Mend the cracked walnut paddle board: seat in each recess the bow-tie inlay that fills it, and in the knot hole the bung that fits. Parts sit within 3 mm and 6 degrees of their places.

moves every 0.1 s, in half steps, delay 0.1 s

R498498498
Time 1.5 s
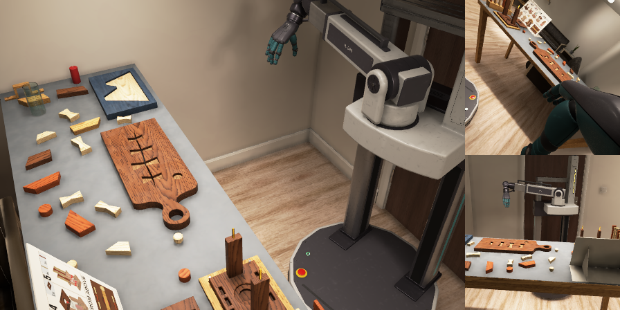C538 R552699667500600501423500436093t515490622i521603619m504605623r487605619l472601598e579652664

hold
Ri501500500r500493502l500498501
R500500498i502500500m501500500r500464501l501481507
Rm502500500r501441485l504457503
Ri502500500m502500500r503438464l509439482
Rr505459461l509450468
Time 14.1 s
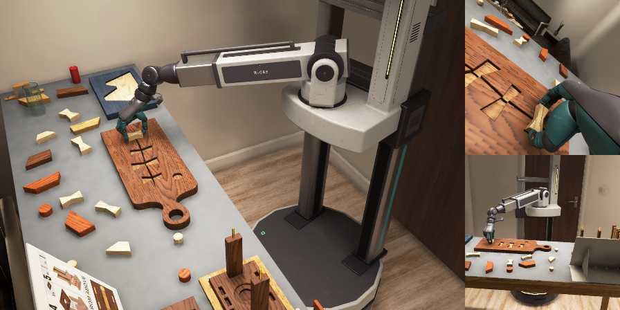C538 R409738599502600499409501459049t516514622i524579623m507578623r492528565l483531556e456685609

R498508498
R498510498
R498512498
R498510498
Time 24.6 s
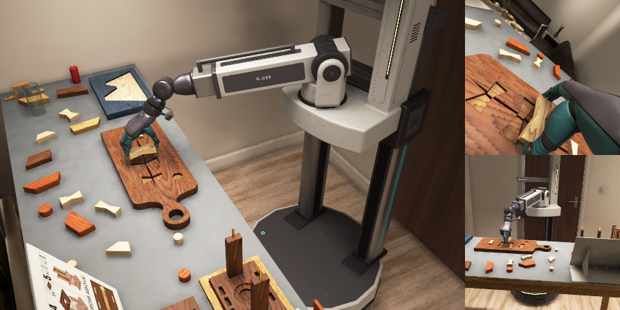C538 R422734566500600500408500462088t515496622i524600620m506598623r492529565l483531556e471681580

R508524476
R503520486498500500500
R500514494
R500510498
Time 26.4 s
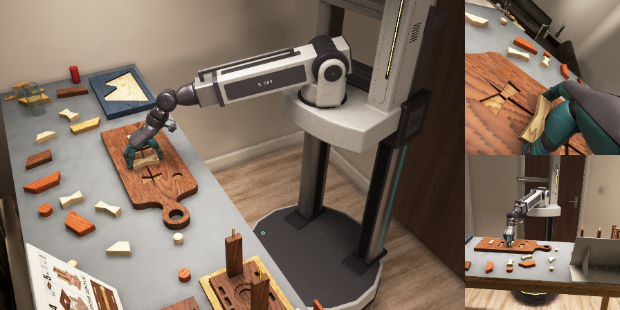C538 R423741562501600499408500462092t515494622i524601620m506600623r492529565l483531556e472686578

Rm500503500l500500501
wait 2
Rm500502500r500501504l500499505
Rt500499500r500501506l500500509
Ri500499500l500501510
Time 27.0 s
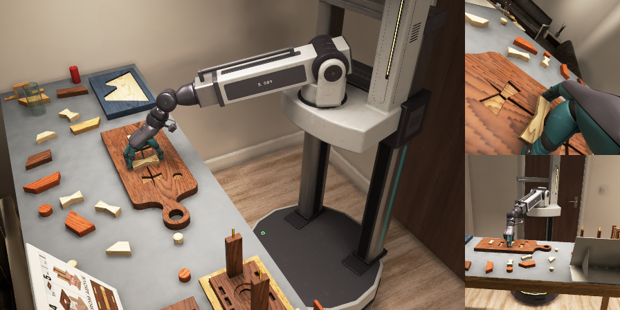C538 R423741562501600499408500462093t514491622i524604619m506604623r492529567l483531558e472686578

Rr499500506l499501506
Rr499500505l500501504
R498500500r499501503
R498490500t501500500r500501503l500501502
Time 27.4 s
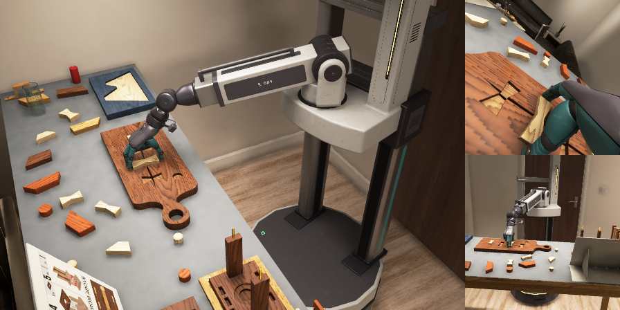C538 R423741562501600499408500462093t514490622i524603619m506605623r491529575l482532566e472686578

R496478494500504500500t501502500i500499501m500498500r500502503l500501504
R488472473500514500500t501503500i500500501m500499500
R477472446502524498500t500505501i500498501m500497500r500501500l500500502
R467478424502536498500t500501500i499500500m500499500r499500500l500500501
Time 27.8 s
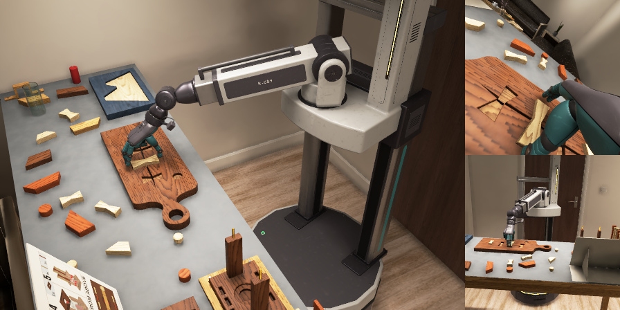C538 R422736559501600499405500468093t515492622i524603619m506604623r491531578l482532570e470682571

R460486409502544500500t500502500i500497501m500497500r500500499
R456492401502548502500t500505501
R456496401502548502500t500500499i500499500m500499500
R456500401500548500500t500502500i500499500m500498500
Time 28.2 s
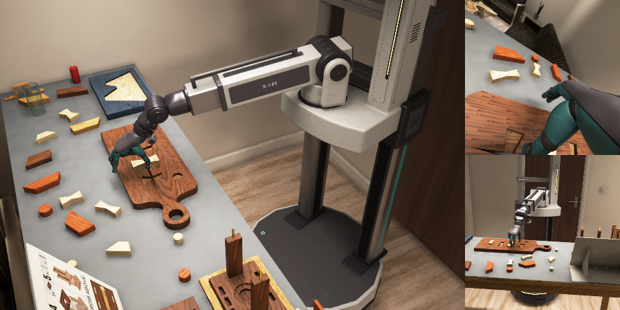C538 R413733539501600500400501501089t515496623i524600620m506601623r491532578l482532570e463680547

R458502403500548500500t500498499m500499500
R462502411502544502500
R467502424502538502500m500501500
R477502446500526502500
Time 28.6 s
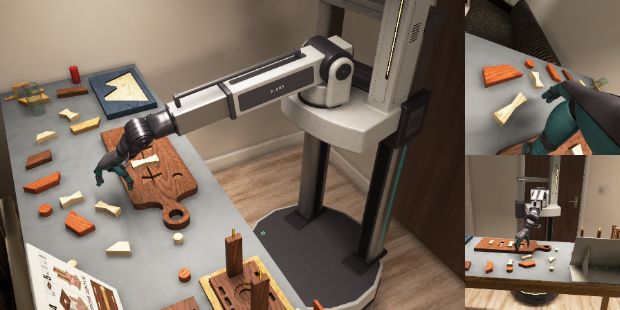C538 R405733520501600500406500534090t515495622i524599620m506600623r491532578l482532570e453681522

R486502467500516500500
R493502486
R496502496500502500500
hold
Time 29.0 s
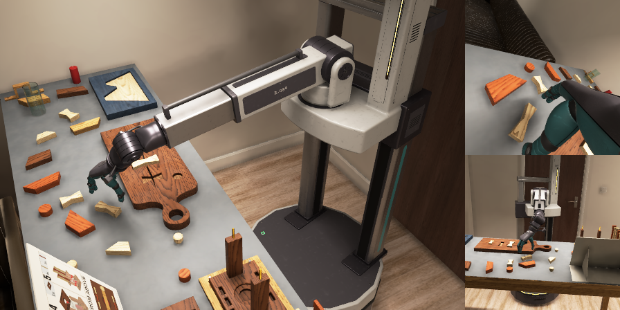C538 R402733513500600500410500544090t515495622i524599620m506601623r491532578l482532570e450681516

hold
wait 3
R498500502
hold
hold
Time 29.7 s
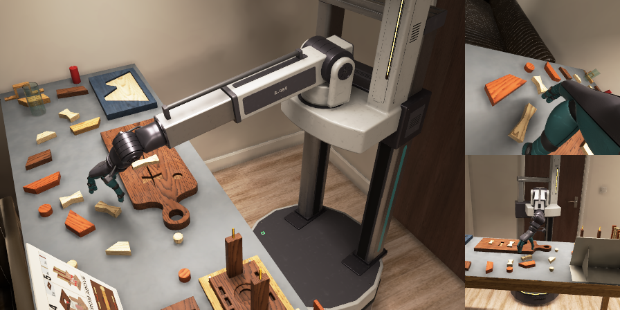C538 R402733514500600500410500544090t515495622i524599620m506601623r491532578l482532570e450681516

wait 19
R498512496
R495526490
R493540488
R495548490t500502500i500488503m500498500
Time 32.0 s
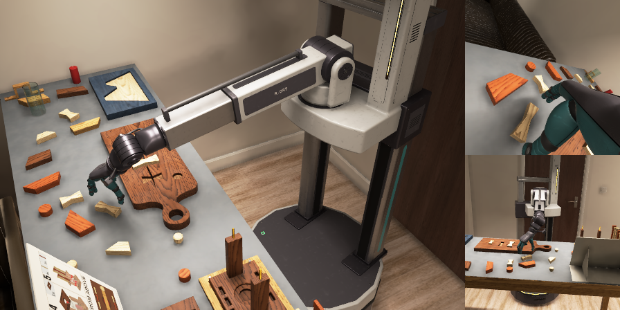C538 R401737512500600500410500544090t515495622i524599620m506601623r491532578l482532570e449686515

R498542494t500506500m500495500
R498528498t500509500m500491500
R500516500t500511500i500497500m500489500
Rt500502500m500499500
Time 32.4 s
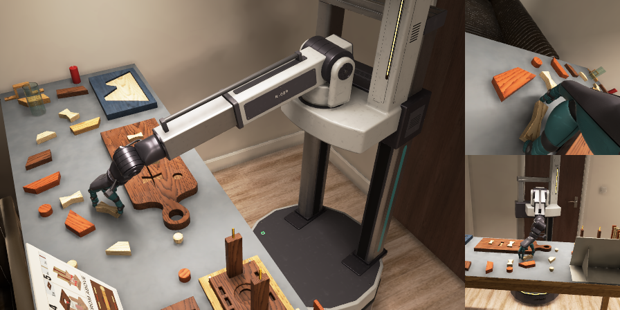C538 R401745511500600500410500544078t515500622i524590623m506594623r491532578l482532570e449691514

Rt500506501i499494501m500500501r500499498l501500499
R498502500t501512501i499490501m500498500r500499496l502499496
Rt501514501m500495500
Rt501516500i499489501m500494500r500499496l502499496
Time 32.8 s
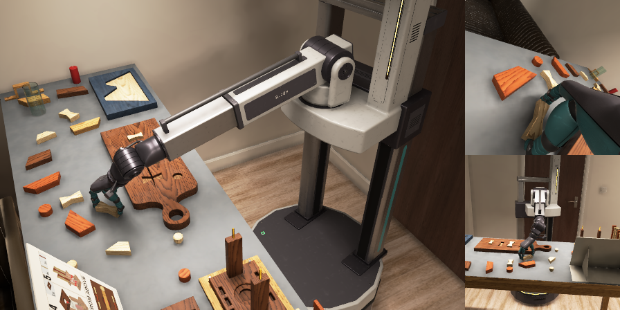C538 R401745511500600500410500544075t515501622i524590623m506591623r492531575l483531567e449691514

Rt501517500i499488501m500494500r500499496l502499496
Rr500499496
R498500500i499487501r500499496l501499496
R498486500r500499496l500500497
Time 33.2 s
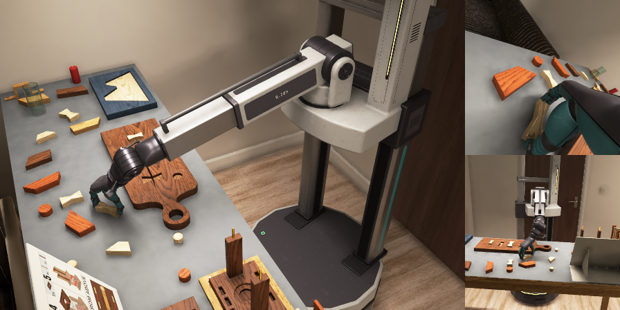C538 R401745511500600500410500544074t515501622i524589623m506590623r492530572l484530562e449691514

R500468506500498500500
R504446528500490500500m500496500r500499496l500500498
R508434557500482500500
R514442587500474500500t502517499r500500496l501500498
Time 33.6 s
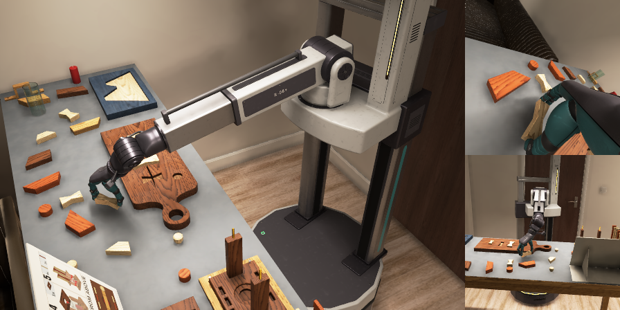C538 R402735517500600500407500537074t515501622i524589623m506590623r492528568l483530559e451682521

R519462609500468500500
R520482622500464500500r500500496l500501499
R520494624500466500500
R520500626500466498500
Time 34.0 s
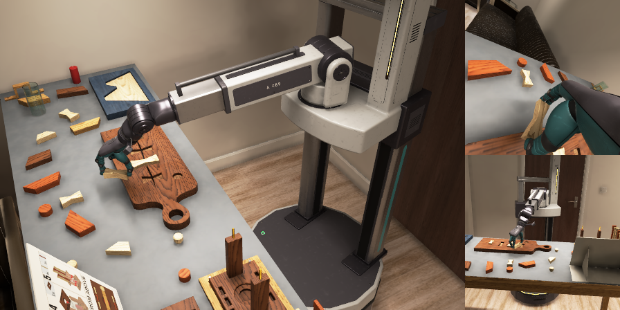C538 R406730542500600500401500513074t515502622i524590623m506591623r492528565l483531557e458678549

R520504626500466498500
R520506624500466500500
R520506622500468500500
R521506616502468500500
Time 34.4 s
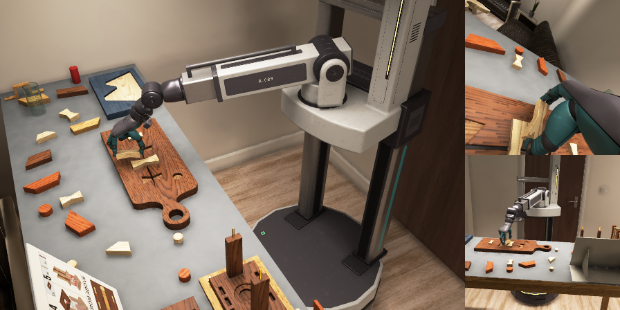C538 R411730566500600500400500491074t516502622i524590623m506591623r492528565l483531557e462678570

R517506605502472500500
R511506577502480498500
R505504546500486498500
R503502520
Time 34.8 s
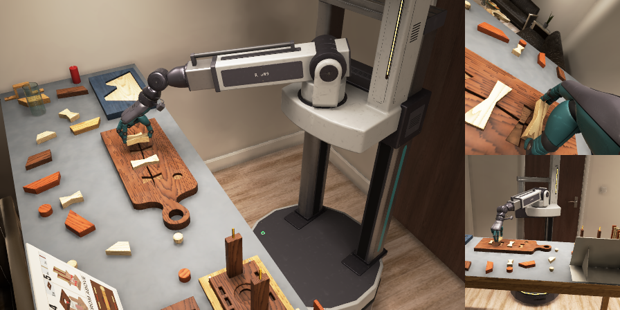C538 R414732587501600500404501472074t516502622i524590623m506591623r492528565l483531557e464679595

hold
R500500498502500500500
R498500498
hold
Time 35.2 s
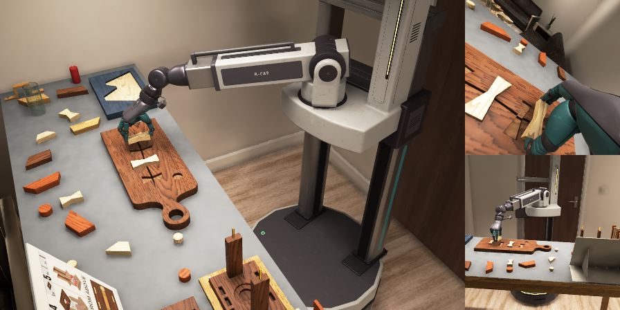C538 R415732588501600501404501471074t516502622i524590623m506591623r492528565l483531557e464679596

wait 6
R498500496
hold
hold
hold
R505508484
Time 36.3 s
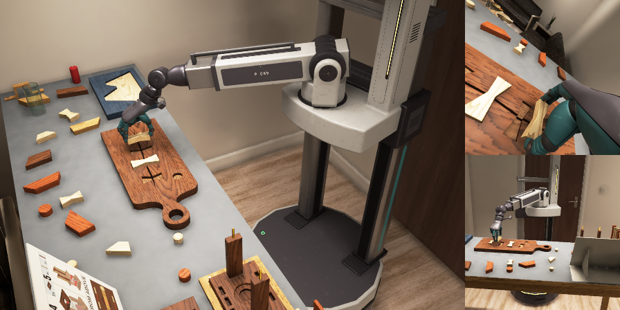C538 R414732587501600501404501471074t516502622i524590623m506591623r492528565l483531557e464679595

R510516471500498500500
R510522469
R508524474
R505518486
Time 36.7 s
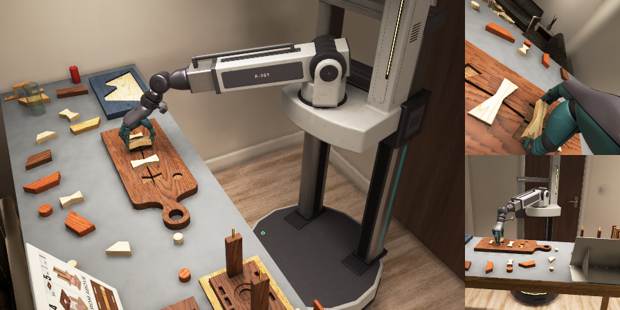C538 R416735582500600501405501470074t516502622i524590623m506591623r492528565l483531557e466682591

R500512494
R498510498
R498510498
R500510498
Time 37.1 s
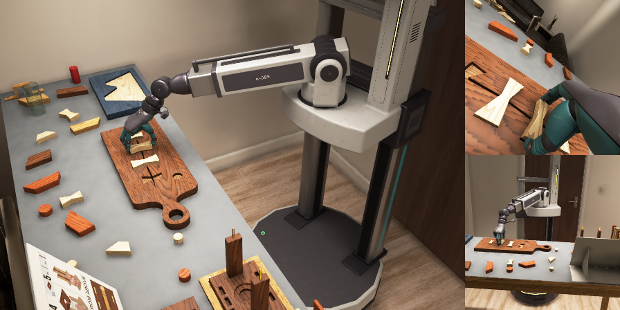C538 R417738581500600501405501470074t516502622i524590623m506591623r492528565l483531557e466684590

R500510500
R500512498
R498512498
hold
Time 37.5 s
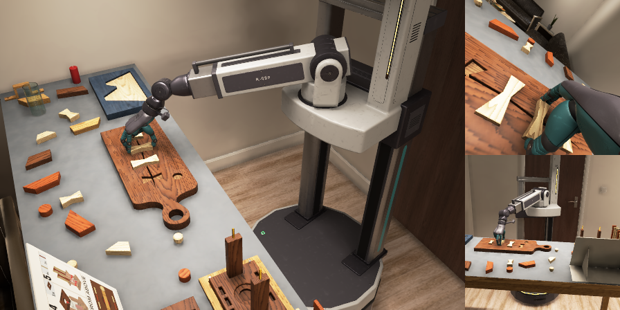C538 R417740581500600501405501470073t515502622i524590623m506591623r492528565l483531557e466686590

R498502498
hold
hold
Rt501508500i500493501m500497500
Rt500499500i500499500m501500500r500501500
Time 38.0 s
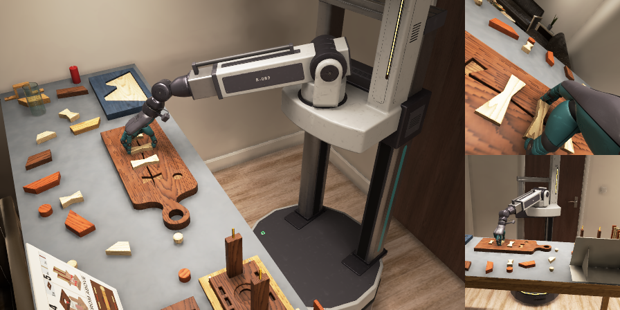C538 R417740581500600501405501470074t515502622i524590623m506591623r492528565l483531557e466686590

R498500498i500501500m500501500r500501500
Rr500499500
Rt500499500i500501500m500502500r500499500
Ri500501500m500502500
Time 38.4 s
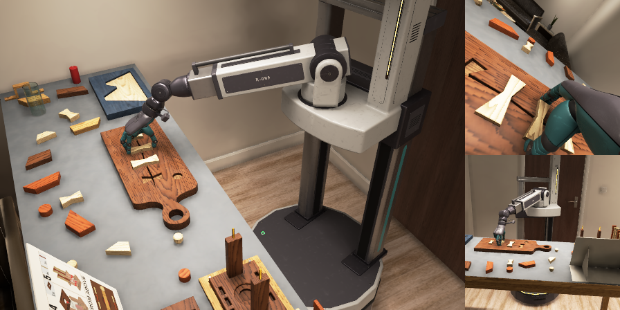C538 R417740581500600501405501470077t515499622i524591622m506592623r492528565l483531557e466686590

Rt500495500i500505499m500505500
Ri500507499m500505500r499501505l499501504
Rt500497500i500505499r499501506l500500508
Rt500501500r500500506l500499508
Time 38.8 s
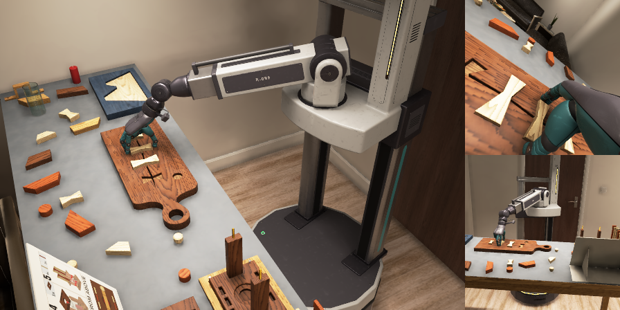C538 R417740581500600501405501470087t515495622i524597621m506597623r492529569l482531560e466686590

Rr500502507l500501508
Rl500502505
Rr499502504l500502504
hold
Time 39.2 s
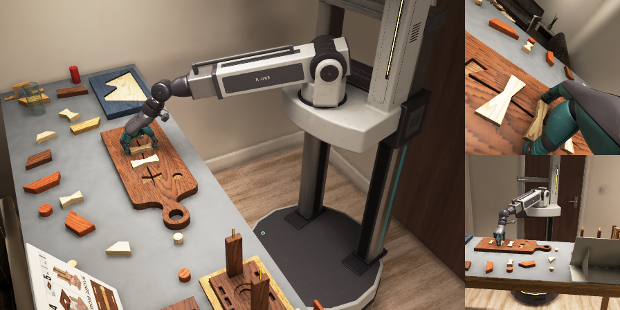C538 R417740581500600501405501470086t515497622i524597621m506597623r492531576l482532568e466686590

Rr500501501l500500502
R500494498
R498480498
R485472485500498500500t500502500i500497501m500498500l500500502
R463474460500494500500t500501500i500499500m500500499l500500501
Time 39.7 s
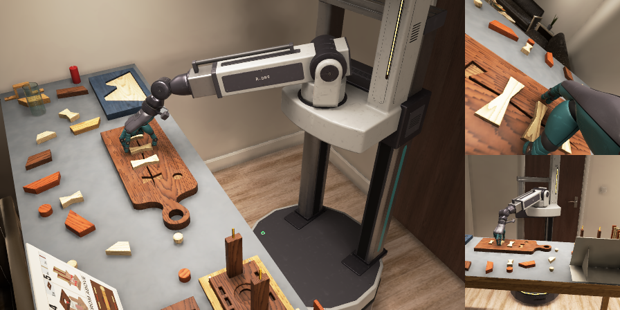C538 R416737580500600501405501470085t515497622i524597621m506597623r492532578l482532570e465683590

R444482434500492500500t500507501i500496501m500497500r500499498l501500499
R429486417498492500500t500501500i500499501m500499500r499500500l500501501
R424492411498490500500t500502500l500500501
R422494409500490500500t500506500i500496501m500496500r500499498l501500499
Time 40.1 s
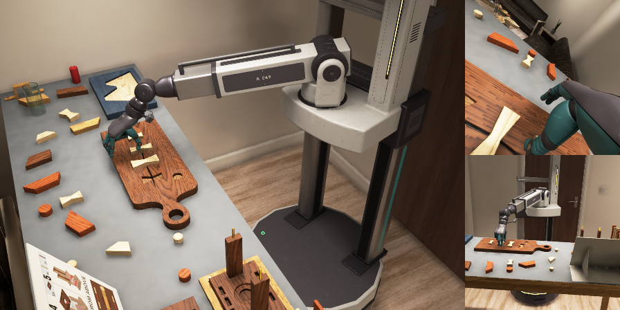C538 R402733564501600501407501463080t515500623i524594622m506595623r491532578l481532570e450681578

R422496409500490502500t500500499i499500500m500499500r501500500l501500501
R422498409498490502500t500503500i500498500m500498500r500500499l501500500
R422502409498490502500t500497500i500502500m500501500r500500501l500501502
R422504409498490502500t500498500m500501500
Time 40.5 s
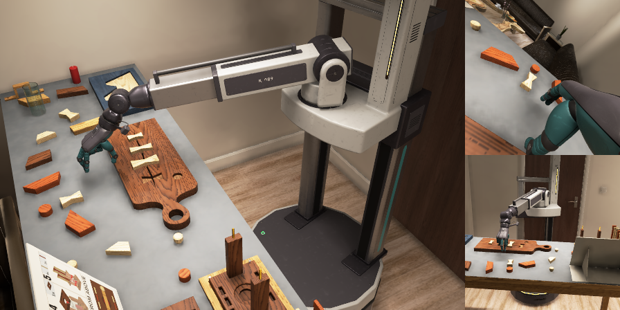C538 R385733544501600501410501456075t515503622i524592622m506593623r491531578l482532570e432681563

R425504415500490502500
R433504422500490502500
R446504436498492502500
R463502458
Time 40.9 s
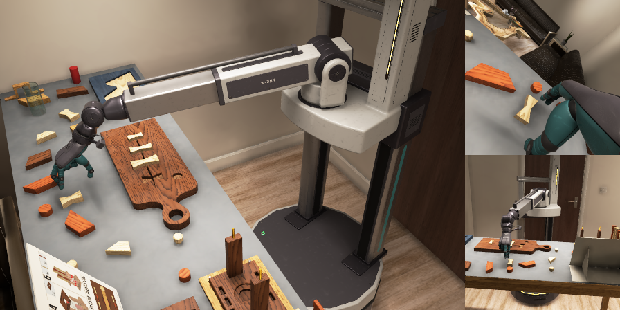C538 R371733528501600501413501450079t515501622i524594622m506594623r491531579l482533571e417682549

R479500477
hold
hold
R500500500500498500500
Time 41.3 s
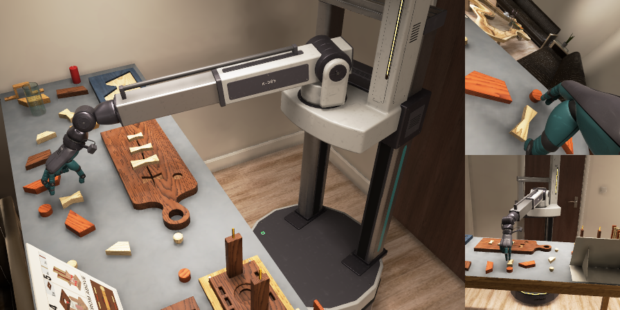C538 R368733525500600500413500450079t515500622i524594622m506594623r491531579l482533571e414682547

hold
hold
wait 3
R502512496
R507526492
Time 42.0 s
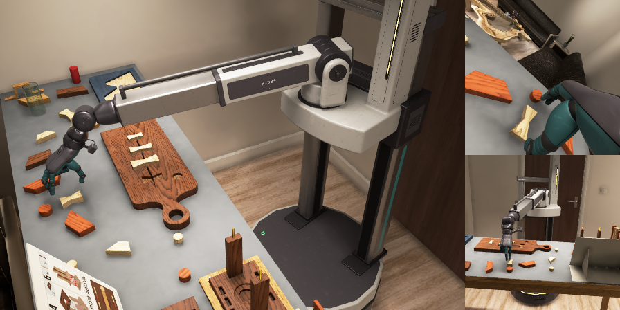C538 R368734525500600500414500449079t515500622i524594622m506594623r491531579l482533571e414683547

R507538490
R507544492t500502500i500498501m500499500
R504540496t500505500i500495501m500495500
R502530498t500509500i500492501m500492500
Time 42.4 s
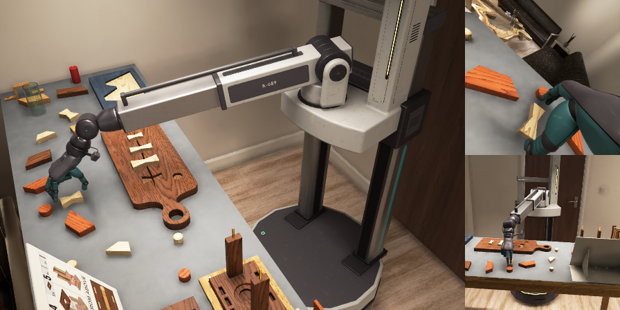C538 R369742523500600500414500449077t515501622i524593622m506594623r491531579l482533571e416690546

R500516500t500511500i500490501m500490500
Rt500504500i500499500m500500499l501500500
Rt500504500i500498501m500499500r500500498l501500499
Rt501510499i499496500m500496499r500499496l501499496
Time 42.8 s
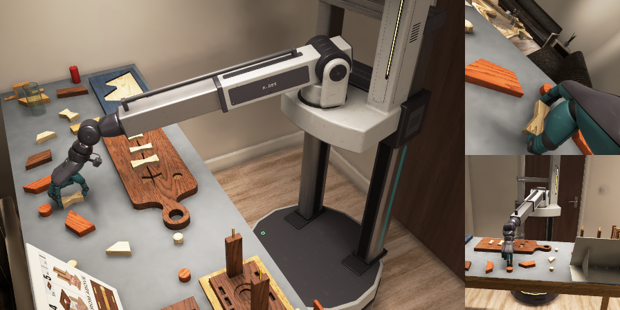C538 R369745523500600500414500449065t515508622i524587623m506588623r491531579l482532571e416692546

Rt501513499i499492501m500493500l502499496
Rr500499496l502499496
Rt500514498i500490500m500491499r500499496l502500496
Rr500499496l501499496
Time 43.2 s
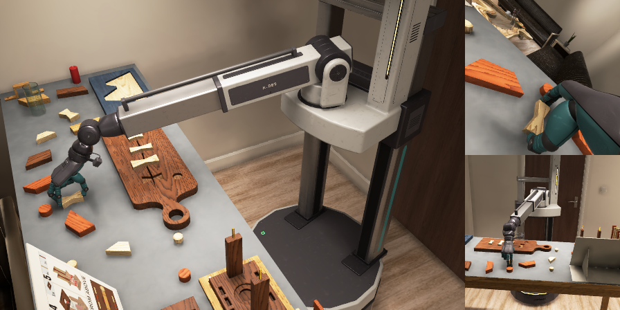C538 R369745523500600500414500449062t515509622i523586623m506586623r492530575l483531566e416692546

R500498498r500499496l501499496
R500490498i499492500m500493499r500499496l501499496
R500478500
R506458504500502500500r500499496l500500497
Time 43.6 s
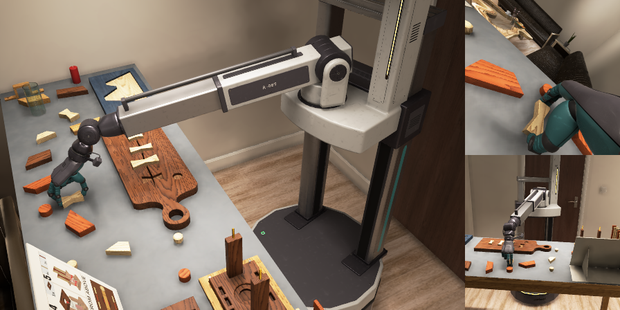C538 R369743523500600500414500449061t515509622i524585623m507586623r492529570l484530561e416690546

R516440507
R525436512500504500500t501515498r500499496
R531440514r500500496l500501498
R527458512500502500500
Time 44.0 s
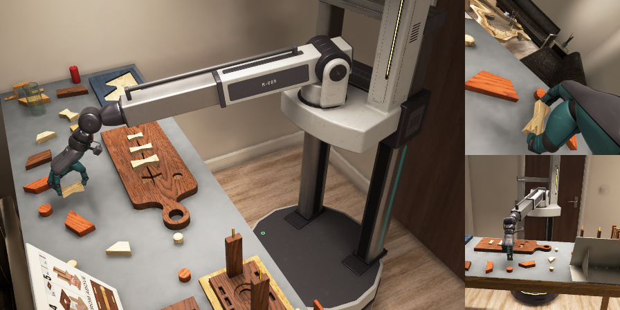C538 R374731525500600500413500451061t515509622i524585623m507586623r492528567l483530558e421679547

R516474507500502500500
R506490502r500500497
R502496500
hold
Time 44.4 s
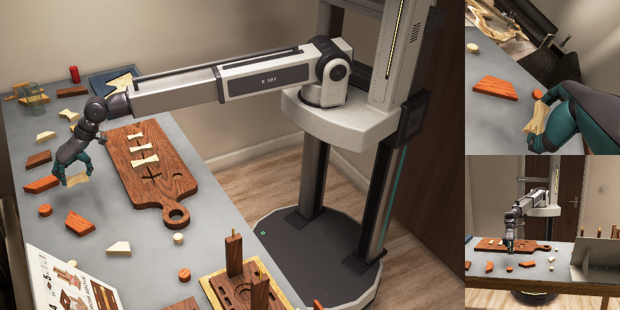C538 R377726526500600500412500452061t515509622i524585623m507586623r492528565l483531556e424676548

hold
B499500500
B492503500
B481509501
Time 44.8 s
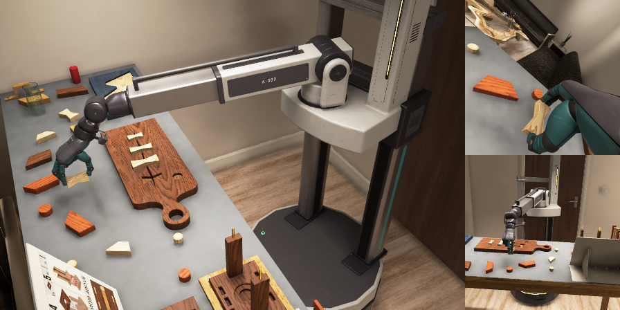C538 R378727527500600500412500452061t515509622i524585623m507586623r492528564l483531556e425675549

B474512501
B477511501
B488506500
hold
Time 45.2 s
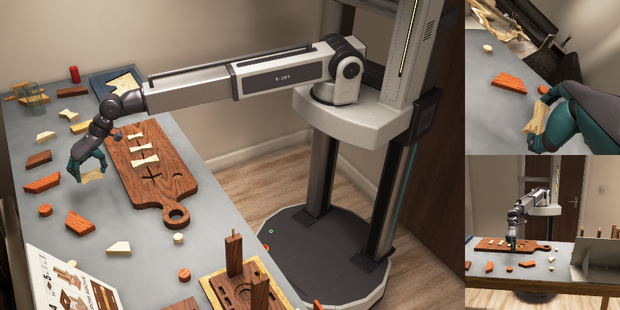C538 R389725529499600500412499452061t515509622i524585623m507586623r492528564l483531556e435675551

hold
hold
hold
hold
